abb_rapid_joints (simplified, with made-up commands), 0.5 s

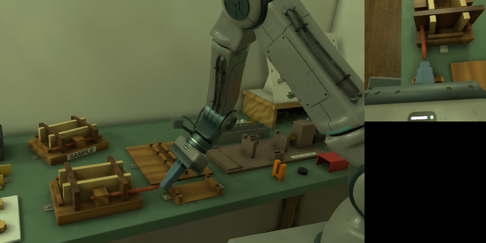R joints -45 40 -33 124 -94 -57 -152, 435 258 905, -6 61 -79, 99 12 1, 0. Torso joints 555. Base. Camera -288 500 1377, 87 -33 -36, -32 -94 8
MoveAbsJ [-45.4,40.1,-33.4,124.5,-93.8,-57.4,-151.7], v10, fine, tool0;
g_MoveTo 0.0;
Set_torso [555.4];
Set_base [0.0,0.0,0.0];

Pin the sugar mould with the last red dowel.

MoveAbsJ [-48.7,40.0,-30.9,122.7,-91.7,-54.4,-147.9], v80, fine, tool0;
Set_base [-0.2,0.0,0.0];
